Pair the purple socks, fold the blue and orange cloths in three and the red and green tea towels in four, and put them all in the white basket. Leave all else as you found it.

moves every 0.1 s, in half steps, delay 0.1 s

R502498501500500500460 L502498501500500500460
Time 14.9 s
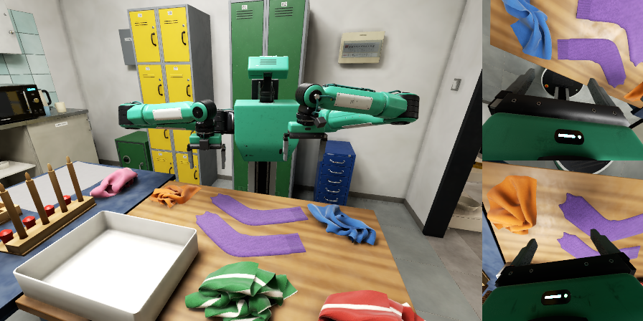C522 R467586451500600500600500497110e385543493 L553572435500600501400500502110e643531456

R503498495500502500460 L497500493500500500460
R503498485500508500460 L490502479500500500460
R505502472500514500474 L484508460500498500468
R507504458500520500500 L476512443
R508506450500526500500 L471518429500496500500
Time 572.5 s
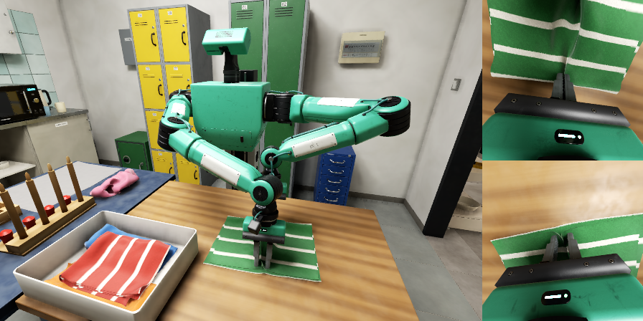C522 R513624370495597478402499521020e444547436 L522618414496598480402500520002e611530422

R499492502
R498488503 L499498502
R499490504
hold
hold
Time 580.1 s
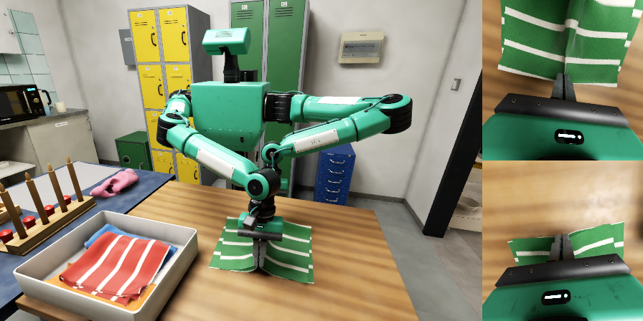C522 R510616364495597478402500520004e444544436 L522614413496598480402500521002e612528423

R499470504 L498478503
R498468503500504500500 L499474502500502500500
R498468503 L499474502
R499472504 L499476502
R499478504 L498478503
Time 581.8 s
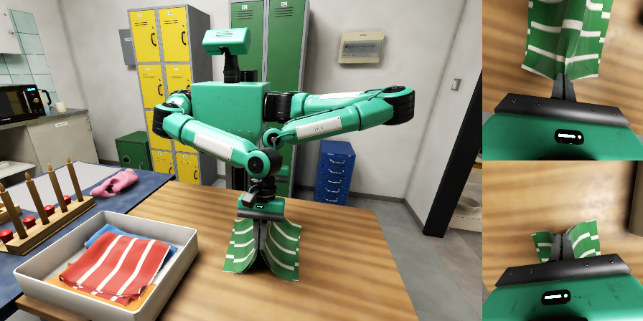C522 R510601364495597478403500523004e442535435 L522601413495598480403500524002e614522426

R489446495500504500500 L493446495503502499500
R486444495 L492444494503502499500
R483444496500504500500 L490446493503504499500e499474504
R479444495 L488446492e492472502
R478446497500504500500 L485446490501504498500
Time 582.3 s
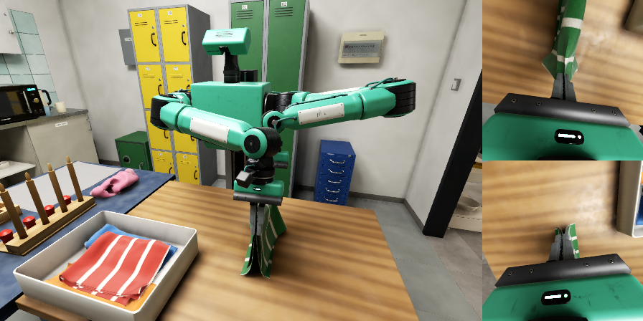C522 R507588361494597478403500526004e441528436 L521587411495598483403500526002e614516427

R473450496498510499500 L485450487501510498500
R471454497499516497500 L485452487499516497500
R462456498499520497500 L482456488499518497500
R458458500499518497500 L479460488499518497500
R454462500498516499500 L476464489499518497500
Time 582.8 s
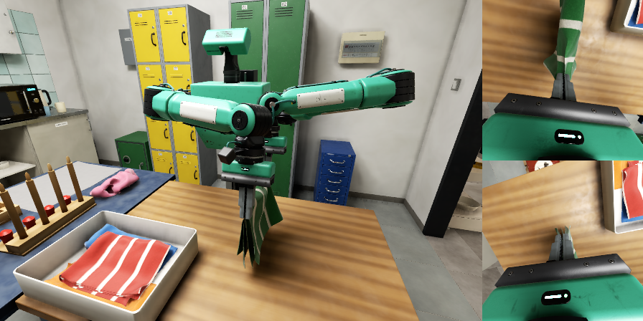C522 R500575360493597479407502536004e436521436 L517575407495599484407501536002e611510426

R454466500498516499500 L476466489499516497500
R451470500499516497500 L476470489499514497500
R450472502499516497500 L476472489498514499500e477480491
R447476503499514497500 L476476489498514499500
R447478503500514500500 L477478491499514497500
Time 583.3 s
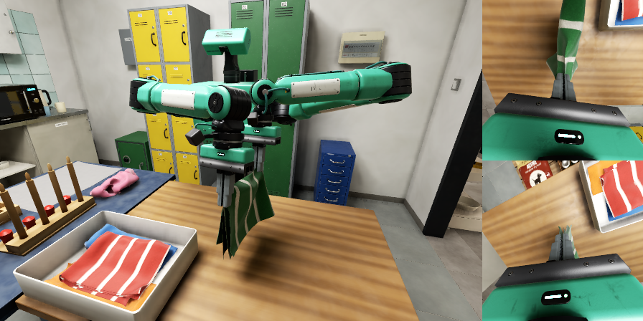C522 R488567359492597478413504549004e426516437 L511567403495599484413503549002e606506424

R452482503500512500500 L478482492499512497500
R462486503498510499500 L481486492498510499500
R471488504498508499500 L486490495498508499500
R479490502 L489492498498506499500
R488494504500502500500
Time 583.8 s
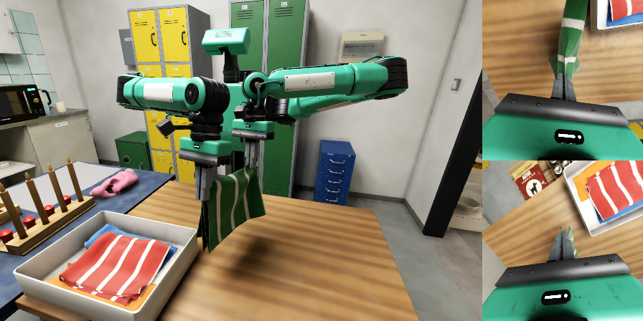C522 R476563359491597479419505558004e416513438 L506563400495599484419505558002e601503421

hold
L499498502
hold
hold
hold
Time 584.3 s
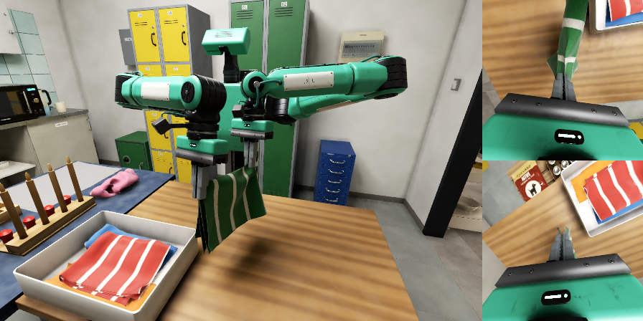C522 R475563359491597479419505558004e416513438 L505562400495599484419505558002e600503421

hold
hold
hold
hold
hold
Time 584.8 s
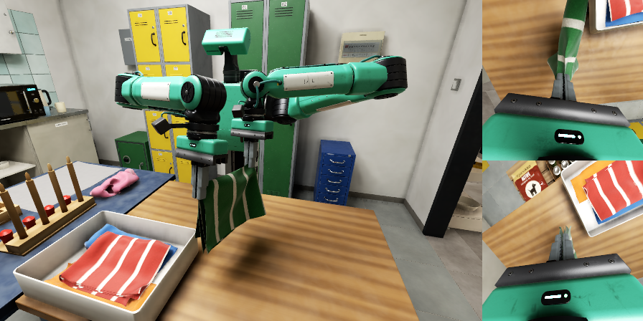C522 R475563359491597479419505558004e416513438 L505562400495599484419506558002e600503421

hold
hold
hold
hold
hold
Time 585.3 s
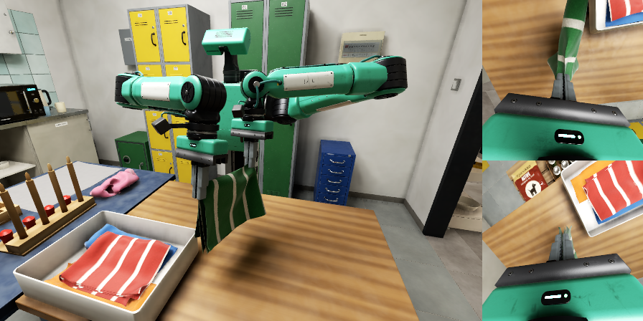C522 R475563359491597479419505558004e416513438 L505562400495599484419506558002e600503421

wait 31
R488496504498504499500 L493496500500504500500
R478496504498508499500 L487494498498506499500
R462494506497512498500 L479494495497510498500
R454494507497514498500 L474494492497514498500
R446492509498516496500 L467492487497518498500
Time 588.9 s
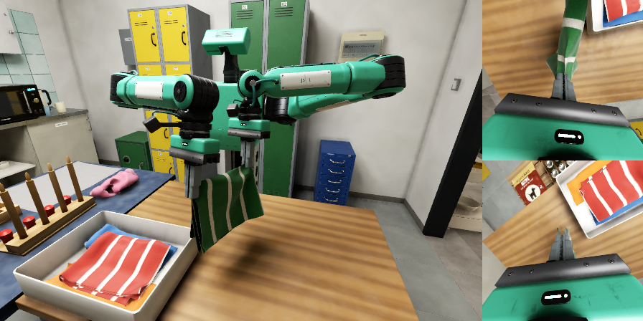C522 R470562359490597478423507563004e412512439 L502562398495598483423507563002e598502420

R441492508498518496500 L464492485495518497500
R437492507497520498500 L464494482495520497500
R438494508495520497500 L462494481494520498500
R438494508495520497500 L462494481494520498500
R438494508497522498500 L460494480494520498500
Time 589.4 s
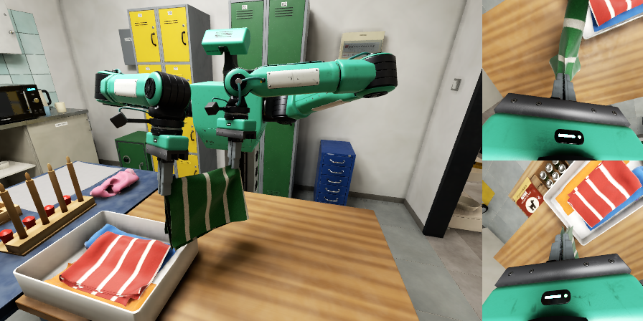C522 R455561361490597476435512575004e399511442 L493560393494598480435511575002e590501416

R438494508497522498500 L460494477495520497500e461494486
R438496506495522497500 L458494476495522497500e459494486
R437496507495522497500 L457494475494522498500
R437496507495522497500 L457496475494522498500
R439494507495522497500 L456496472492522497500
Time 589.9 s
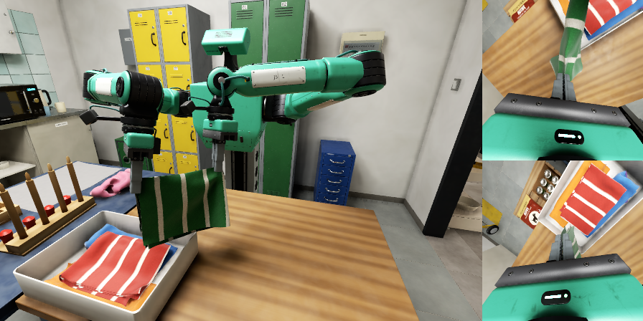C522 R438560362487596474451516586004e387511447 L482560386492597477451516586002e580500412

R441496505495522497500 L454496471493522495500
R439496504495522497500 L453498470495522497500
R439498504495524497500 L454498468494524498500
R439498504494526498500 L453496465491526499500e456504489
R442498504491524499500 L451496466490524500500e454504490
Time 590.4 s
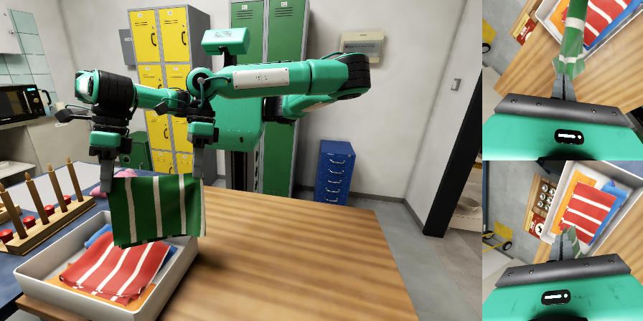C522 R422560362485595473471522593003e377511453 L470559377490596474471522593002e569502408

R442496504490524500500 L451498466490524500500e456508489
R444498503490524500500 L452500464489524502500
R449500504490524500500 L453498463489524502500
R450502502490522500500 L453500463489522502500
R453502502491522499500 L453500463489522502500
